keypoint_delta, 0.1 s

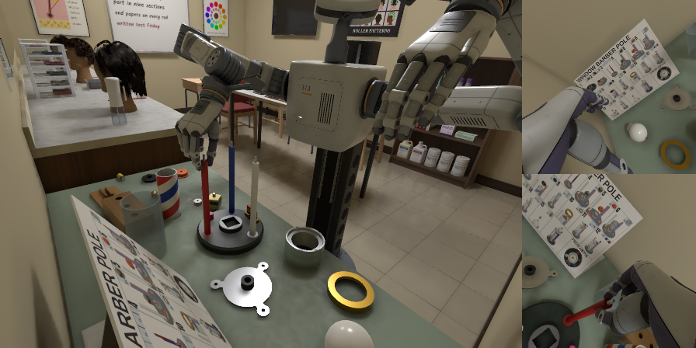R -118 248 557, 1 100 -2, -52 -1 -86, 7, tips 18 32 124, 15 62 125, 7 45 69, -10 42 61, -22 41 56. L 207 87 367, 0 100 0, 80 0 60, 96, tips 15 12 123, 21 -106 124, 4 -106 125, -13 -107 122, -28 -104 102. Base. Camera 470, 2 44 90, 100 -5 0

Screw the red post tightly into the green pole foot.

R500500500502499504498499496t493500500i506501500m500500499r500500499l501500499 L500500500
